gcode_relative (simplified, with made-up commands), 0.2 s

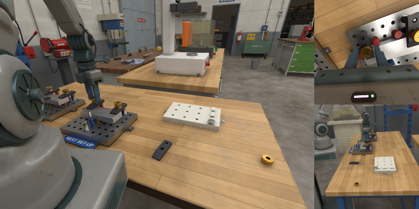R 472 107 96, 1 0 -100, -49 -87 0, 38. Base. Camera -71 -238 342, 89 13 -44, 13 -99 -3

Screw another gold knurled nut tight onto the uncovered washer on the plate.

G91 G1 X0.4 Y0.2 Z0.1 A-0.5 B0.1 C22.6 S38.2
